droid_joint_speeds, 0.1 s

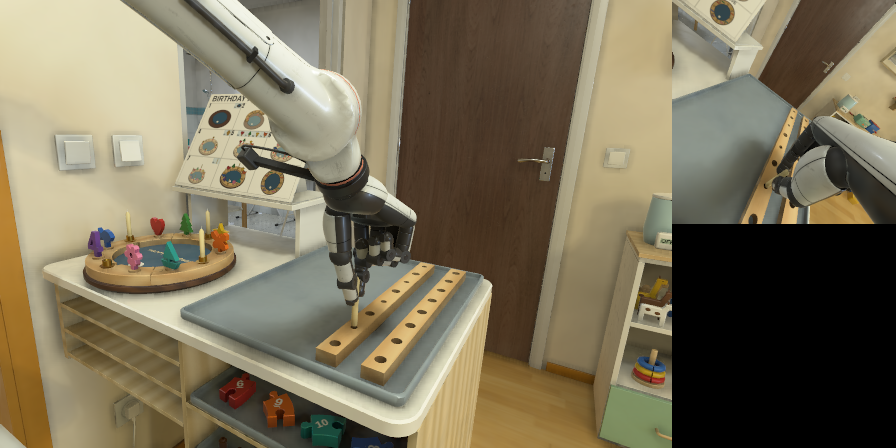R joints 26 -4 128 33 30 -66, 547 -135 91, 5 0 -100, 100 0 5, 0, tips 21 54 177, 23 80 179, 9 63 95, -14 57 85, -30 58 77. Torso joints 387. Base. Camera 53 -385 326, 84 49 -24, 51 -86 4

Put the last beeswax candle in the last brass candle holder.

[-0.24, -0.32, 0.00, -0.62, 0.16, 0.74, 1.00, 0.000, 0.000, 0.000, 0.000, 0.000, 0.000, 0.000, 0.001, -0.013, 0.000, 0.005, -0.011, -0.004, 0.008, -0.017, 0.000, 0.000, 0.000, 0.00]
